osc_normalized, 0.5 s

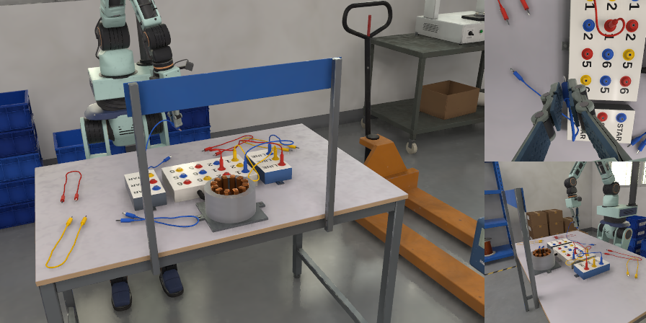R 456 120 1007, -6 14 -99, 96 29 -2, 11. Base. Camera 1983 -203 1546, -86 31 -41, 35 94 -3

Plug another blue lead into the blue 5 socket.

[0.292, 0.087, -0.045, -0.718, -0.278, 0.223, 1.00, 0.000, 0.000, 0.000]
